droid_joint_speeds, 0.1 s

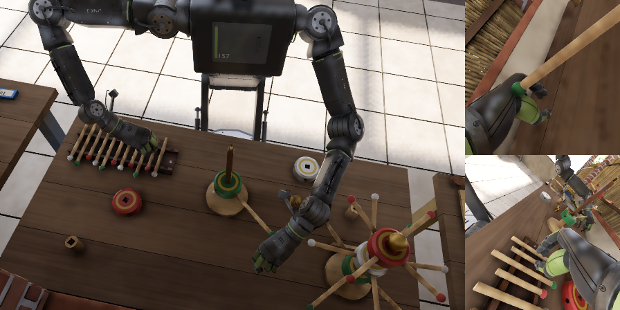R joints 16 93 -57 118 137 -37 -99, 263 -292 71, 3 18 -98, 16 97 18, 14, tips 15 32 124, 24 61 125, 7 62 125, -10 40 66, -21 39 60. L joints 47 24 -49 66 69 -42 -44, 632 99 54, 30 -9 -95, -51 83 -24, 30, tips 15 -24 124, 23 -70 126, 7 -69 125, -10 -40 66, -21 -39 60. Torso joints 426. Base. Camera 893 -45 1073, -52 3 -85, -2 100 5

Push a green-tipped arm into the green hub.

[0.00, 0.00, 0.00, 0.00, -0.01, 0.00, 0.01, 0.85, 0.000, 0.000, 0.000, 0.000, 0.000, 0.000, 0.000, 0.000, 0.000, 0.000, 0.000, 0.000, 0.000, 0.000, 0.000, -0.02, 0.00, -0.02, 0.08, -0.08, 0.00, 0.11, 0.69, 0.000, 0.000, 0.000, 0.000, 0.000, 0.000, 0.000, 0.000, 0.000, 0.000, 0.000, 0.000, 0.000, 0.000, 0.000, 0.000, 0.000, 0.000, 0.00]
